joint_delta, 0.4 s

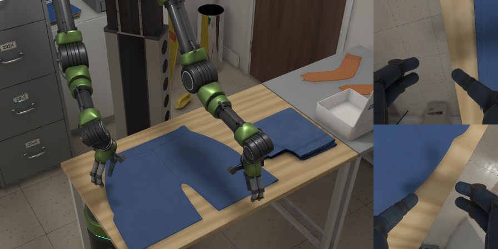R joints -38 32 48 20 -102 47, 491 125 882, 17 -6 -98, 98 -12 18, 50, tips 0 -33 145, 12 34 146, -12 34 146. L joints 51 29 55 -12 -111 -18, 395 645 887, 12 14 -98, -82 -54 -18, 44, tips 0 30 144, 12 -31 146, -12 -31 146. Torso joints 767. Base. Camera 1635 847 2158, -74 -26 -62, -33 94 -1

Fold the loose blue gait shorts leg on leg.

R426467539522557602500t500499500i500499501m500499501 L546484515567513617505t500504500i500498500m500498500 B500500500
